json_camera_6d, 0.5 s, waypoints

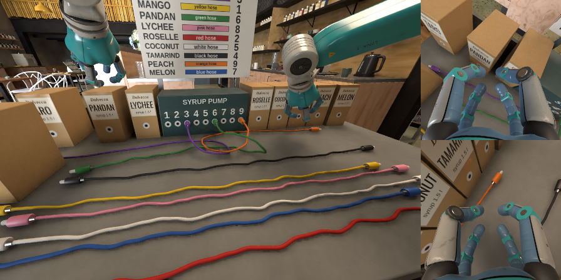R 307 -91 499, 50 46 73, -2 85 -52, 32, tips 0 -23 123, 23 0 124, 0 23 124, -23 0 123. L -262 -159 369, -42 30 86, 13 -92 38, 25, tips 0 19 123, 19 0 123, 0 -19 123, -20 0 124. Base. Head -20 27. Camera 248, 0 -89 -46
{"right": {"position": [0.307, -0.091, 0.499], "rotation": [0.867, -0.241, -0.436, -0.024, 0.854, -0.519], "gripper": 0.032, "thumb": [0.000, -0.023, 0.123], "index": [0.023, 0.000, 0.124], "middle": [0.000, 0.023, 0.124], "ring": [-0.023, 0.000, 0.123]}, "left": {"position": [-0.262, -0.159, 0.369], "rotation": [-0.901, -0.266, -0.342, 0.126, -0.916, 0.381], "gripper": 0.025, "thumb": [0.000, 0.019, 0.123], "index": [0.019, 0.000, 0.123], "middle": [0.000, -0.019, 0.123], "ring": [-0.020, 0.000, 0.124]}, "base": [0.000, 0.000, 0.000], "head": [-0.356, 0.478]}

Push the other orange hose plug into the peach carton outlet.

{"right": {"position": [0.375, -0.083, 0.567], "rotation": [0.725, -0.080, -0.684, -0.340, 0.822, -0.457], "gripper": 0.032, "thumb": [0.000, -0.023, 0.123], "index": [0.023, 0.000, 0.124], "middle": [0.000, 0.023, 0.124], "ring": [-0.023, 0.000, 0.123]}, "left": {"position": [-0.263, -0.160, 0.368], "rotation": [-0.901, -0.266, -0.343, 0.126, -0.916, 0.381], "gripper": 0.025, "thumb": [0.000, 0.019, 0.123], "index": [0.019, 0.000, 0.123], "middle": [0.000, -0.020, 0.124], "ring": [-0.019, 0.000, 0.124]}, "base": [0.000, 0.000, 0.000], "head": [-0.355, 0.478]}
